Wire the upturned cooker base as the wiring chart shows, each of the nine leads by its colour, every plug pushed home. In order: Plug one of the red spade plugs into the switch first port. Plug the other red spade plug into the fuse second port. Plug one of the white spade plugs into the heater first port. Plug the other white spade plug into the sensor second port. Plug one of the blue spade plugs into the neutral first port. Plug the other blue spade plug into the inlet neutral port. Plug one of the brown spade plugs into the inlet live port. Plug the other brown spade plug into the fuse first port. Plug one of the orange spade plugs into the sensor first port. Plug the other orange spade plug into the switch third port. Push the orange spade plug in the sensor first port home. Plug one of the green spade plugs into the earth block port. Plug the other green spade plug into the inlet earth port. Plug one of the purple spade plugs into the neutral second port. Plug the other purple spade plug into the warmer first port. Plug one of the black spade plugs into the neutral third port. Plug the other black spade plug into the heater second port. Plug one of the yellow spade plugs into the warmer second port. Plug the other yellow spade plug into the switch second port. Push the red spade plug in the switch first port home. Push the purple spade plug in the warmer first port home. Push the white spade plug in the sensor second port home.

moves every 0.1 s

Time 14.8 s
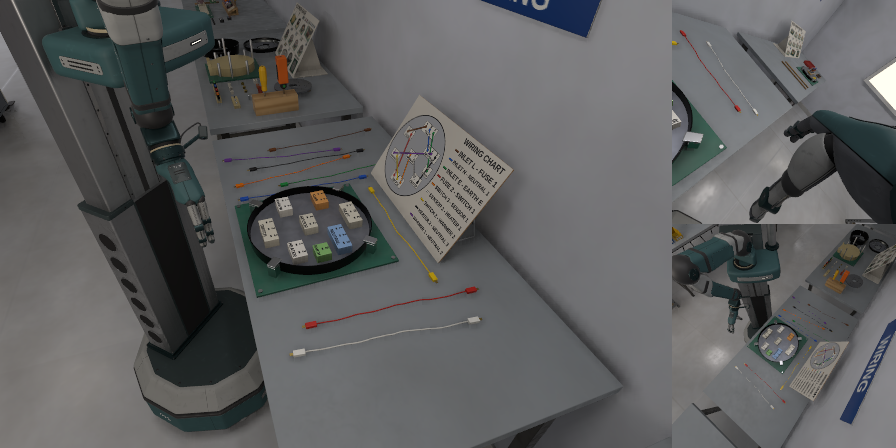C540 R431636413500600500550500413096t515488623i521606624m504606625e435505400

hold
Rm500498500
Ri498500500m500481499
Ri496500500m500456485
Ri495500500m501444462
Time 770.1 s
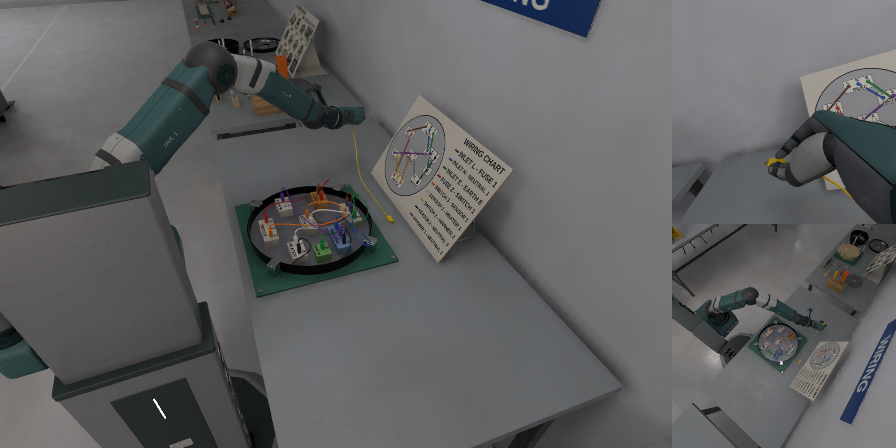C540 R516641553497554584600499504001t516535624i516558626m507545563e442569451

R508443470495502500500
R507443470495502500500
R508444470496503500500
R512446467496504500500
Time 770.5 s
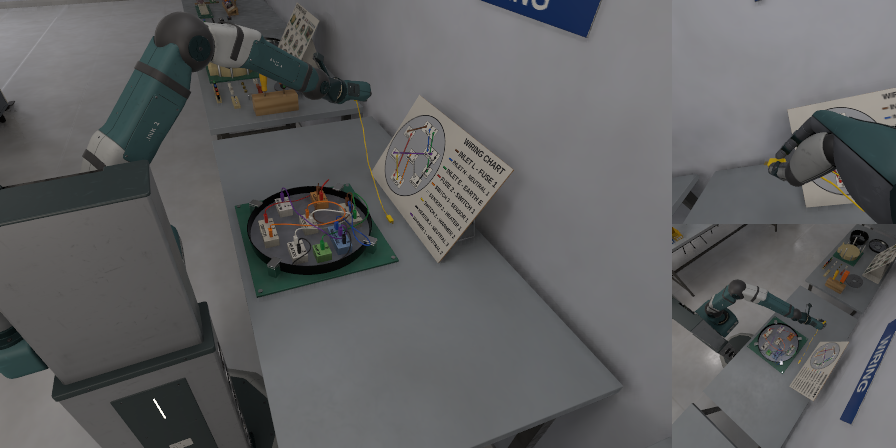C540 R519618540500558581600499500001t516535624i516558626m507545563e436554439

R516449465497504500500
R519452462497505500500
R520453461497505500500
R519454460497505500500t501513496i502486495
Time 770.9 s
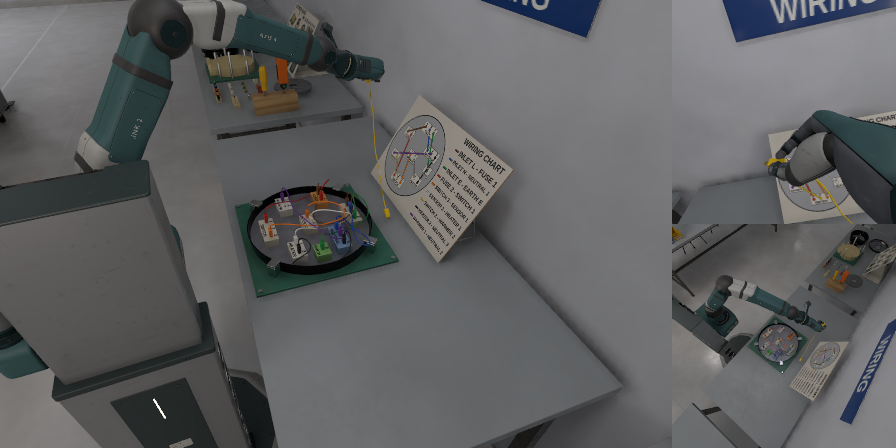C540 R527599524506562579600499493001t516535624i516558626m507545563e432544428

R518454459497506500500t501512496i502488495m500500499
R514455458497506501500t501513496i502486495
R508456456497505501500t502515495i503485494
R498460453497505500500
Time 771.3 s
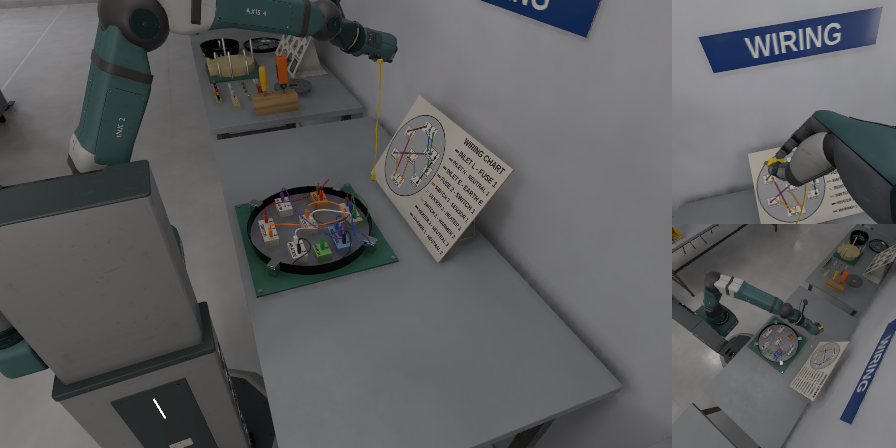C540 R531580507512565575599499485001t516535624i516558626m507545562e427538418

R488463450498505500500
R481466449499505500500
R478466450499505500500
R477467451498505501500
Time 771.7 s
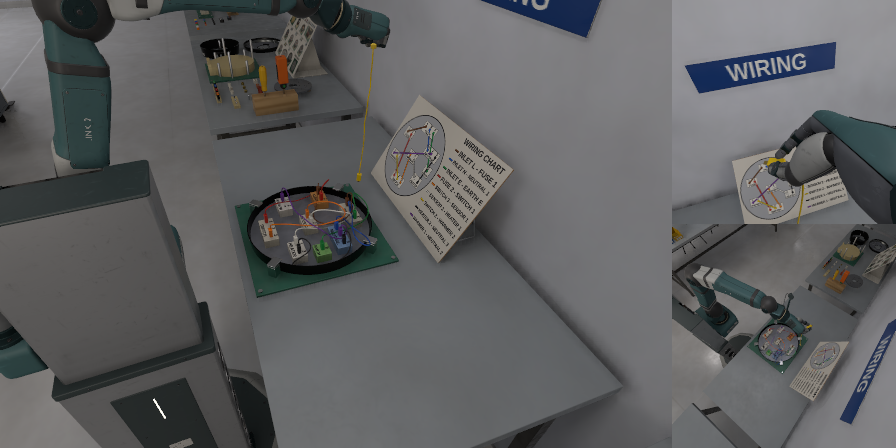C540 R523566486517565574598499478001t517535624i517557626m507545562e413532406

R476468454498504501500
R479474463499504501500
R485481473499503500500
R493491486
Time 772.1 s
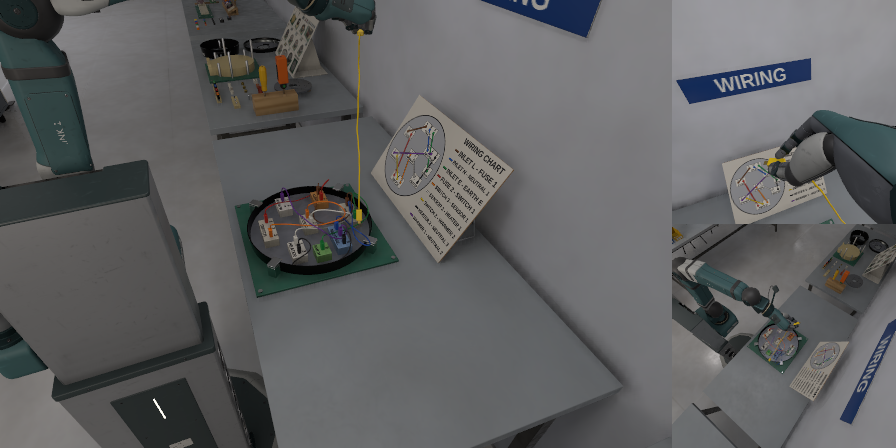C540 R516556472521566572596499473001t517535624i517557626m507545562e400529397

R498497495t501513496i501488496
Rt501509498i500492498
Rt501507498i500494498m500500501
Ri501493498
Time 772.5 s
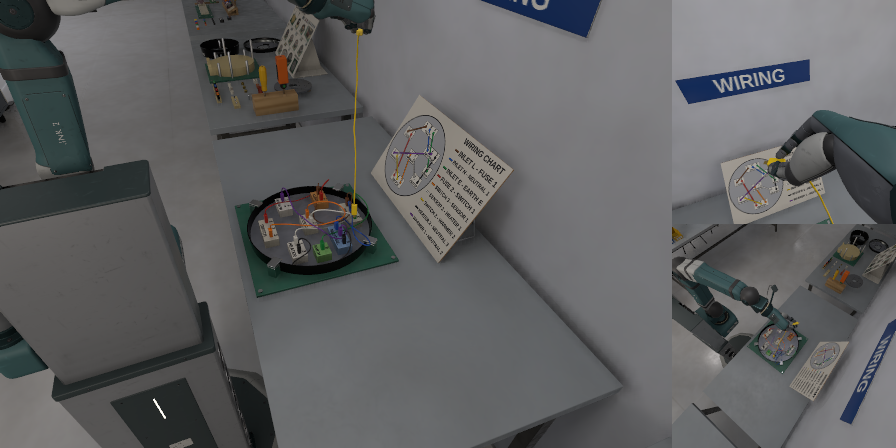C540 R516556472520567572596499473002t517535625i516558626m507545563e399529397

Rm500499502
hold
hold
hold
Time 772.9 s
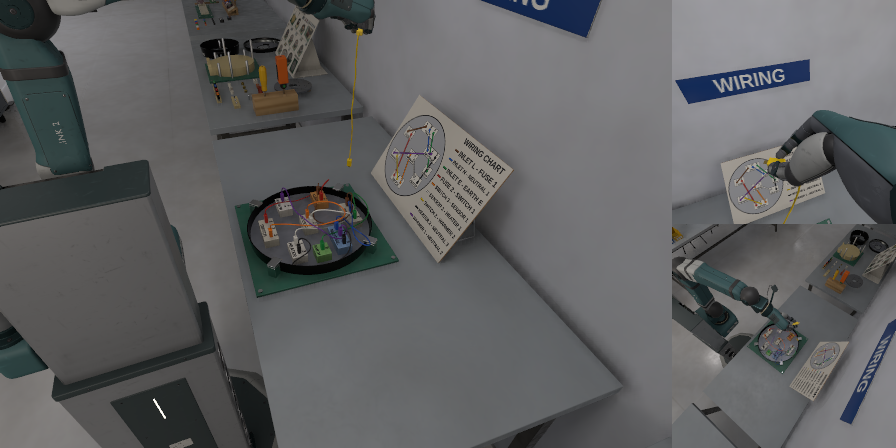C540 R516556472520567572596499473001t517535625i516558626m507544564e399529397

hold
hold
hold
hold
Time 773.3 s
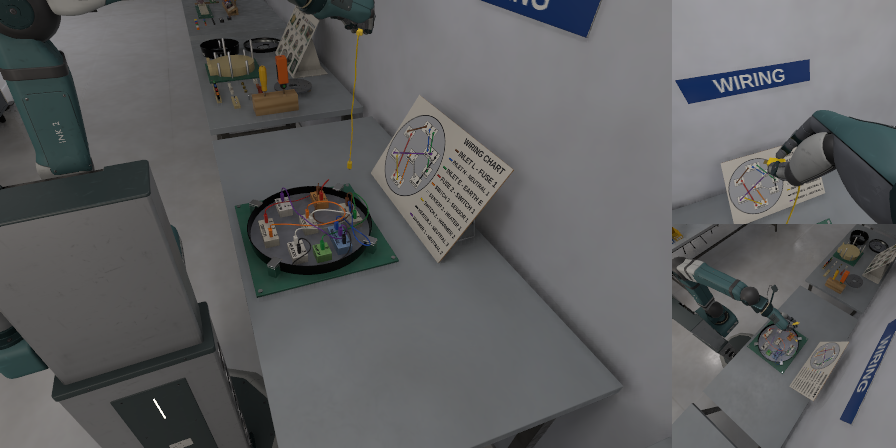C540 R516556472520567572596499473001t517535625i516558626m507544564e399529397

hold
hold
hold
B500500499
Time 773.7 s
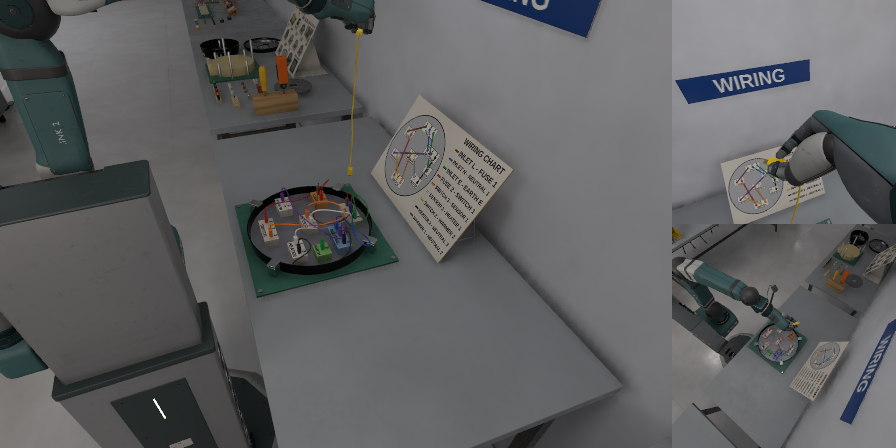C540 R516556472520567572596499473001t517535625i516558626m507544564e399529397

B500500491
B500500475
B500500457
R501500499 B500500443
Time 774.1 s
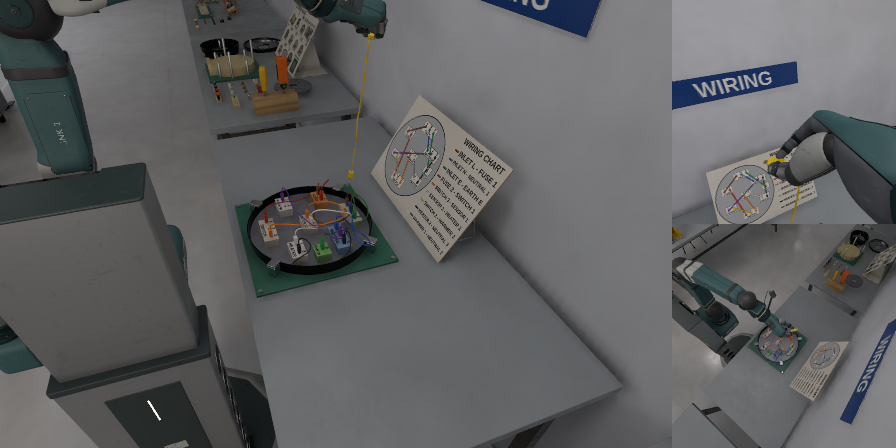C540 R523556462526567570594499466001t517535625i516558626m507544564e400529397

B500500434
B500500430
B500500433
B500500442
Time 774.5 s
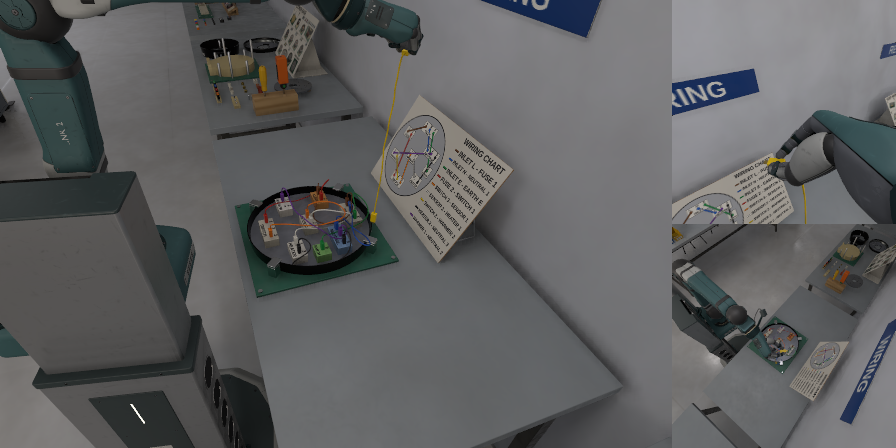C540 R536556437539567563586499448001t517535625i516558626m507544564e403529397

B500500456
B500500473
B498500490
R499500501 B490500500
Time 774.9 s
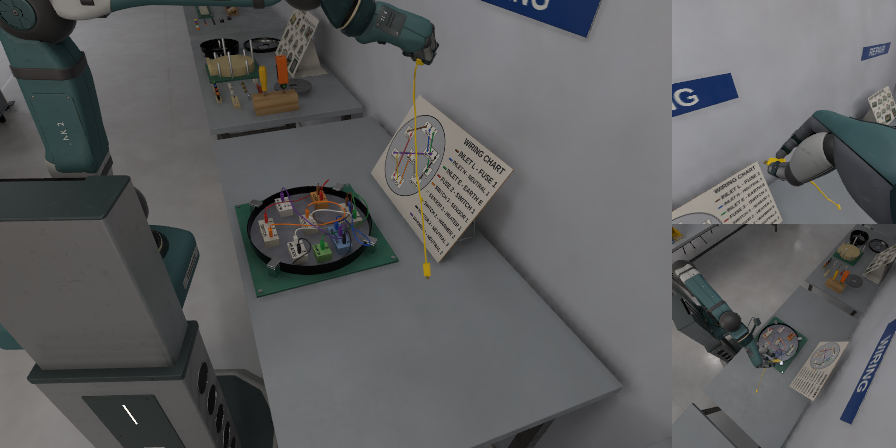C540 R540556428543567561582499442001t517535625i516558626m507544564e405529396

Rt499507498i501492497 B477500503
B463500503
B452500504
B443500504
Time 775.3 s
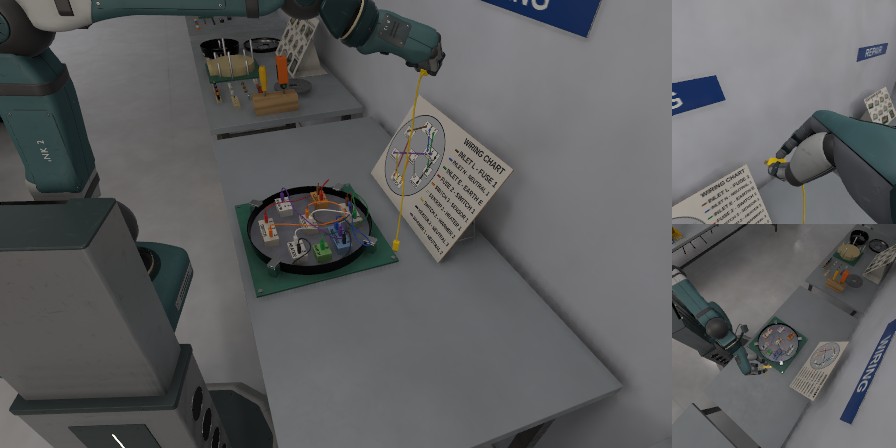C540 R540556413543567561582499443002t516535625i516558626m507544564e405529383

B437500504
B434500504
B434500505
B437499505
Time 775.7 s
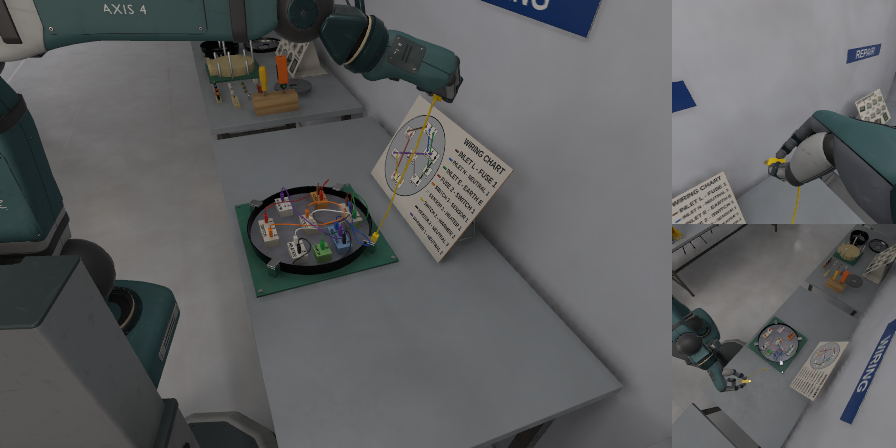C540 R540556388542567562583499444002t516535625i516558626m507544564e406529357

B444499504
B454500502
B467500500
B480500501
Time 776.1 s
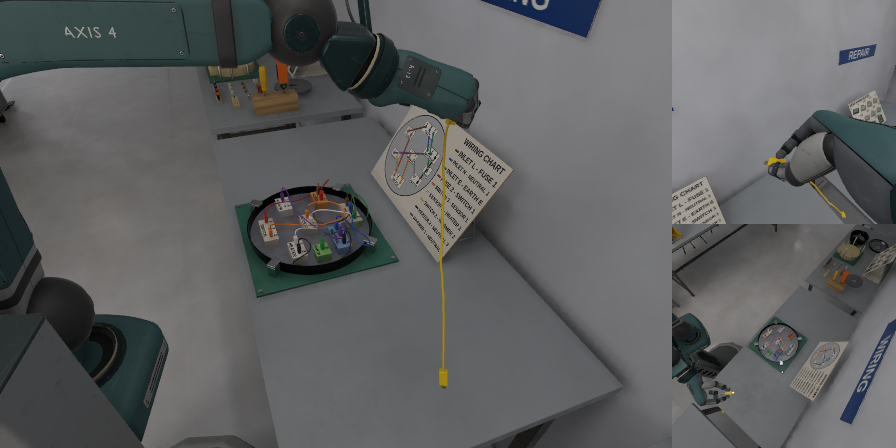C540 R541556371542566562583499445002t516535625i516558626m507544564e407529337

R500500502
hold
hold
hold
